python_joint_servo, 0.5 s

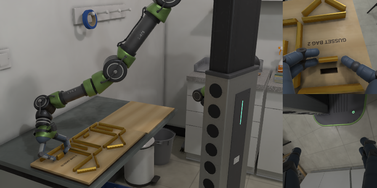R joints 0 -28 84 0 -113 0, 71 -220 715, -28 0 -96, 96 0 -28, 126, tips 0 -75 146, 12 74 147, -12 74 147. L joints 53 29 40 -50 -75 -132, 251 662 831, -59 -21 -78, -19 98 -12, 44, tips 0 31 129, 12 -28 130, -12 -31 131. Torso joints 736. Base. Camera -803 1182 1484, 70 -64 -32, -68 -73 -1
right.servo_j([0.000, -0.490, 1.475, -0.001, -1.965, 0.002])
right.gripper.move(0.126)
right.move_thumb(0.000, -0.075, 0.146)
right.move_index(0.012, 0.074, 0.147)
right.move_middle(-0.012, 0.074, 0.147)
left.servo_j([0.926, 0.510, 0.703, -0.869, -1.302, -2.311])
left.gripper.move(0.044)
left.move_thumb(0.000, 0.031, 0.129)
left.move_index(0.012, -0.028, 0.130)
left.move_middle(-0.012, -0.031, 0.131)
torso.move(0.736)
base.move(0.000, 0.000, 0.000)

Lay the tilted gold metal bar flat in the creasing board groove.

left.servo_j([0.926, 0.451, 0.905, -0.845, -1.397, -2.422])
left.gripper.move(0.046)
left.move_thumb(0.000, 0.032, 0.130)
left.move_index(0.012, -0.031, 0.131)
